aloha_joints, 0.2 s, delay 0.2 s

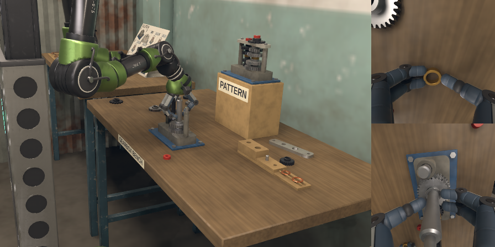R joints -29 -22 121 -21 -63 -148, 370 -105 86, 3 -1 -100, -100 -1 -3, 23, tips 0 -20 129, 12 19 131, -12 21 131. L joints -8 -2 89 -11 -49 -162, 516 175 1, 0 0 -100, 100 10 0, 23, tips 0 21 129, 12 -19 131, -12 -19 131. Torso joints 761. Base. Camera -224 -1330 529, 43 84 -32, 90 -44 3
[-0.140, -0.027, 1.553, -0.198, -0.852, -2.825, 0.18, 0.000, 0.021, 0.129, 0.012, -0.019, 0.131, -0.012, -0.019, 0.131, -0.504, -0.377, 2.107, -0.372, -1.091, -2.585, 0.18, 0.000, -0.020, 0.129, 0.012, 0.019, 0.131, -0.012, 0.021, 0.131, 0.761, 0.000, 0.000, 0.000]

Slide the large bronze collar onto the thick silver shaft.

[-0.140, -0.025, 1.550, -0.198, -0.852, -2.826, 0.05, 0.000, 0.012, 0.124, 0.012, -0.013, 0.128, -0.012, -0.012, 0.128, -0.506, -0.341, 2.298, -0.342, -1.307, -2.668, 0.26, 0.000, -0.025, 0.130, 0.012, 0.025, 0.131, -0.012, 0.025, 0.131, 0.761, 0.000, 0.000, 0.000]
